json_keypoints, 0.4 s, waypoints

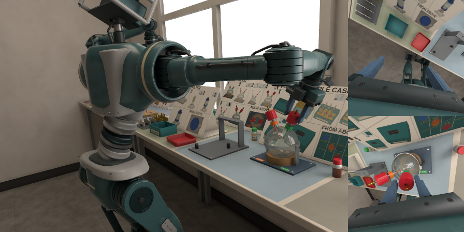R 450 -407 194, 7 41 -91, -15 -90 -42, 45. L 359 258 379, 0 0 -100, 7 -100 0, 110. Base. Camera -470 -842 448, 63 74 -23, 75 -66 -9
{"right": {"points": [441.5, -456.3, 303.3, 455.1, -377.8, 207.9, 445.5, -436.0, 180.7]}, "left": {"points": [359.1, 257.8, 499.5, 364.3, 193.5, 379.2, 354.6, 323.1, 379.7]}, "base": [0.0, 0.0, 0.000]}

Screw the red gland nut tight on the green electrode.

{"right": {"points": [442.2, -456.2, 303.5, 452.0, -395.3, 199.9, 449.0, -417.6, 189.4]}, "left": {"points": [359.1, 257.8, 499.2, 364.2, 193.5, 378.9, 354.5, 323.1, 379.4]}, "base": [-0.1, -0.1, 0.000]}
